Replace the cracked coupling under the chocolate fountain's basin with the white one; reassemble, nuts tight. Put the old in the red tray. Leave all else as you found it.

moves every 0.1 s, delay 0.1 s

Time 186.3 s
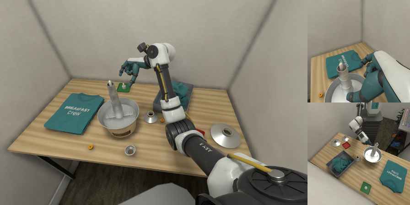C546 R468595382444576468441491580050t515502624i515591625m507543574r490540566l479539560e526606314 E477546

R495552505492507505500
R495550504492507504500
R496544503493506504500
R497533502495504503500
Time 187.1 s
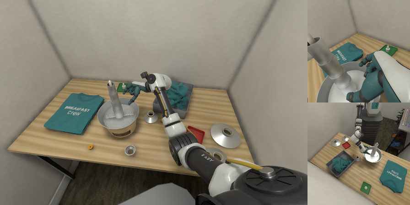C546 R465627385433564464452500588050t515502624i515591625m507543574r490540566l479539560e529615306 E477546

R499498499
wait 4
R500497499
hold
hold
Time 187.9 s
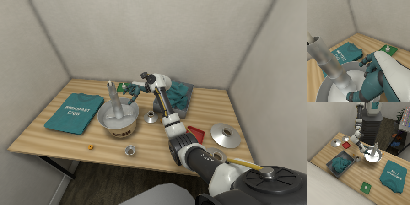C546 R465627385433564464453500588050t515502624i515591625m507543574r490540566l479539560e529615306 E477546

hold
R496501497
R492505494
R485512491
R481516489
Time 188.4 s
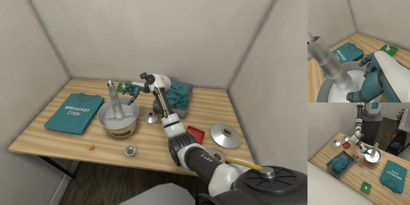C546 R463628385433564464453500588050t515502624i515591625m507543574r490540566l479539560e528615305 E477546

R479518488
R480516488t499504500i500496500
R483514490t500507500i501492500r500500499l500500499
R486512491t500504500i500497500r499500500l500500499
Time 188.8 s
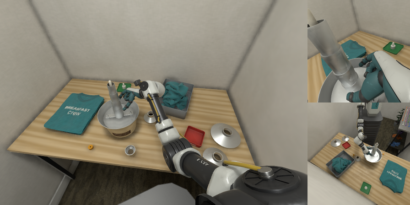C546 R455636380433564464452500588048t515504624i515589625m507543574r490540566l479539560e521618300 E477546

R490508493t500510500i500490500m500500499r500500499
R493505495t500499500i500502500m500500501r500500501l500500501
R496501498r500500501
Rm500500501
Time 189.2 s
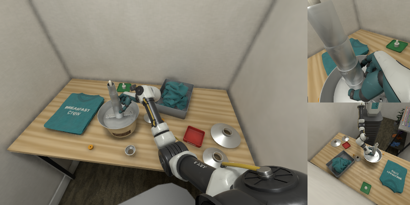C546 R451639378433564464453500588039t515510625i515583625m507543574r490540566l479539559e519618298 E477546

hold
Rt500505500i500493500r500500499
Rt500512500i500487500
hold
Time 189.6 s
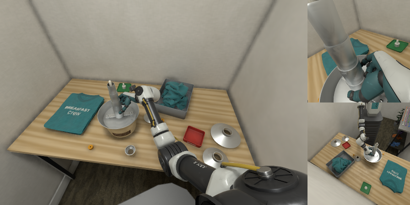C546 R451639379433564464453500588040t515509625i515583625m507543575r490540566l479539560e519618298 E477546

Rt500503500i500497500l500500499
Rt501510499i501490499m500500498r500500498l500500498
Rt501521496i502479496m500500497r500500497l501500497
R499497498t502528494i503473493m500500497r500500497
R499491498m500500497r500500497l501501497
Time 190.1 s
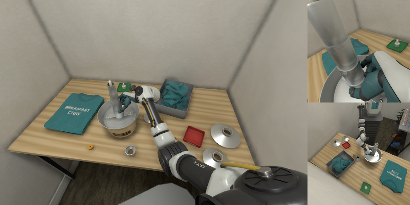C546 R451639379433564464453500588031t515515625i515577625m507543573r490540564l479539558e519618298 E477546

R499485498t502530493i503470492m500500497r500500497
R500479499m500500497r500500497l501500498
R500478499m500500497r500500497l500500498
R500484499t504530492i505471492m500500497l500500498
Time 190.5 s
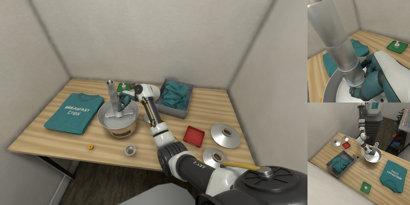C546 R451635378433564464453500588030t514515625i514576625m507543569r490540561l479540555e519618298 E477546

R500492499t504529493m500500497r500501497l500500498
Ri504472493m500500497l500501498
hold
Rt503528494m500501498r500501499
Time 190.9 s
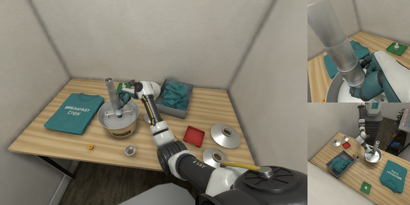C546 R451632378433564464453500588030t514516624i514577625m507543565r490541558l479540552e519617299 E477546

R499493499t503526494i505474494m500501498l500501499
R499486499t502525494i504475494r499501499
R499473499t502524495i504476495m500501499r499501499l500501499
R500460498t503525495i503475494
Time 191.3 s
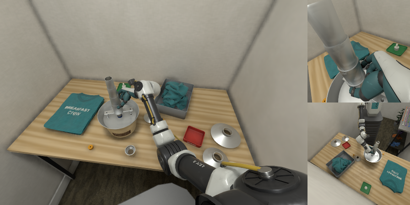C546 R451630378433564464453500588030t514516624i515577625m507544563r490542557l478541551e518617299 E477546

R500447498t503526494i503473493r500501499
R500442498
R499440499
R499440499
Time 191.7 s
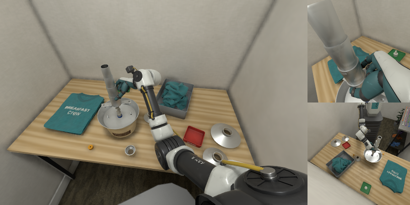C546 R451612378432564464453500588030t514516624i514577625m507545563r490542556l478542551e516613303 E477546

R500440499
R500441498i505474494
R501441499
R503445499500501500500t503525495i504475494
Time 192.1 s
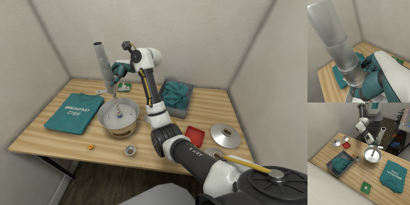C546 R451586378433564464453500588030t514516624i515577625m507545563r490543556l478542551e512602312 E477546

R511452501500505500500t504526494i503473493
R521465503500510500500t504528493i502471492
R530476506500514500500i503471492
R537485507500517501500t504529493
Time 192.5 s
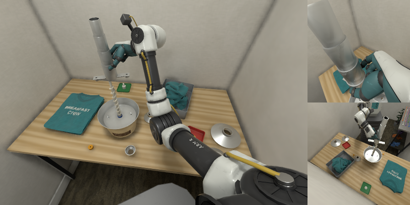C546 R456570380430564469459500591030t514516624i515577625m507545563r490543556l478542551e513597317 E477546

R541491508500519501500t504528494i504472493
R543492508500520500500t504527494i503473493
R542492508500520500500
R541492508500520500500t504525495i504475494
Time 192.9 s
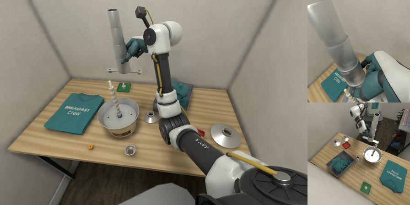C546 R471566384424564488484500599030t514516624i514577625m507545563r490543556l478542551e521600318 E477546

R541492508500520500500t503524495
R541491509500519500500t503523495i504477495
R541492509500519500500i503476494
R541492509500520500500t503525495i503474494
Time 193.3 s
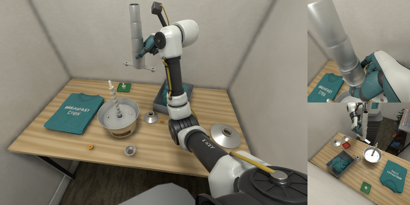C546 R488563389423563509511500599030t515516624i515577625m507545563r490543556l478542551e530602318 E477546

R540494508501520500500t503528493i503471492
R540497507501520500500t503529493
R541506505500519500500
R541517503500519500500
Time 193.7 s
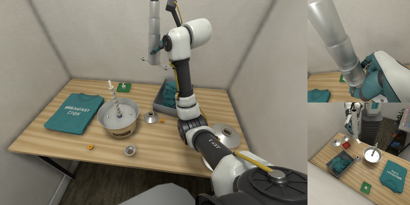C546 R508562395430563533542499591030t515516624i514577625m507545563r490543556l478542551e540604318 E477546

R541526502500519500500t503528494i505472493
R541532501500519500500t503527494i505473493
R542534501501518500500
R542535501501518500500t503526494i503474493
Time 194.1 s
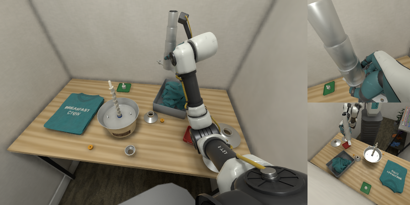C546 R525574397440563550564500577030t514516624i516577625m507545563r490543556l478542551e554612309 E477546

R541535501500518500500t503527494i502472493
R541535501500519500500t504528493i502471492
R541536501500519500500
R540536501500518500500
